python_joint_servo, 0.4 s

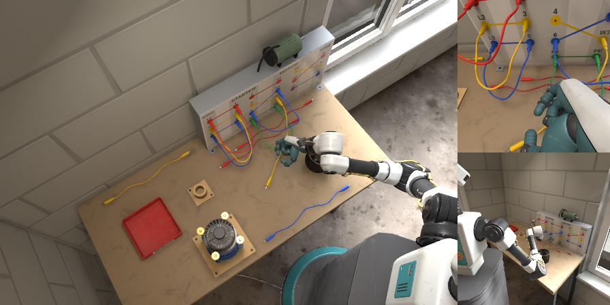R joints -1 37 121 28 -71 83, 475 -322 136, 35 57 -75, 67 -71 -23, 11, tips 18 29 107, 17 66 108, 7 44 74, -10 40 66, -22 39 59. Torso joints 422. Base. Camera 414 201 1418, 18 -35 -92, -94 -35 -5
arm.servo_j([-0.022, 0.642, 2.106, 0.489, -1.248, 1.456])
arm.gripper.move(0.011)
arm.move_thumb(0.018, 0.029, 0.107)
arm.move_index(0.017, 0.066, 0.108)
arm.move_middle(0.007, 0.044, 0.074)
arm.move_ring(-0.010, 0.040, 0.066)
arm.move_little(-0.022, 0.039, 0.059)
torso.move(0.422)
base.move(0.000, 0.000, 0.000)

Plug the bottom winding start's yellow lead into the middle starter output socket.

arm.servo_j([-0.006, 0.440, 1.910, 0.438, -1.056, 0.899])
arm.gripper.move(0.012)
arm.move_index(0.018, 0.066, 0.107)
arm.move_little(-0.021, 0.039, 0.059)
